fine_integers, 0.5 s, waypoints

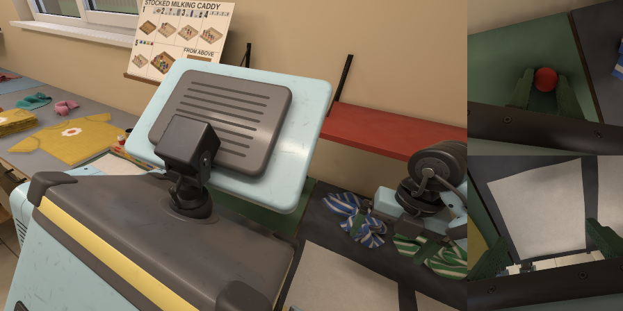R 373 -327 204, 0 0 -100, 0 -100 0, 110. L 687 -83 16, 44 -24 -86, -48 -88 0, 32. Base. Camera -35 -173 607, 72 39 -57, 50 -86 5
37289,-32742,20364,-31415,-4,-9,11000,68660,-8253,1649,28248,-7151,7670,3211,0,0,0

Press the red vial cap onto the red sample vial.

37287,-32745,20365,-31412,-8,-9,11000,68390,-7932,2837,28243,-7155,7677,4,-3,2,0
